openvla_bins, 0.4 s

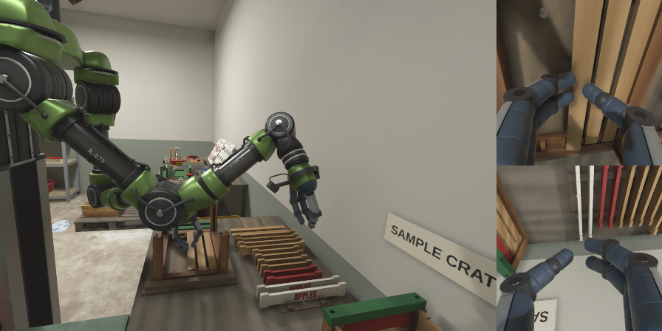R 151 137 617, 22 93 29, -29 -23 93, 12, tips 0 -15 145, 12 14 146, -12 14 146. L -206 277 857, 14 96 23, 96 -19 21, 8, tips 0 12 145, 12 -12 147, -12 -12 147. Base. Camera 490, 6 -98 -18

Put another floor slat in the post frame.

128 128 128 128 128 128 26 128 128 128 128 128 128 128 128 128 126 131 129 124 126 138 0 128 128 128 128 128 128 128 128 128 128 128 128
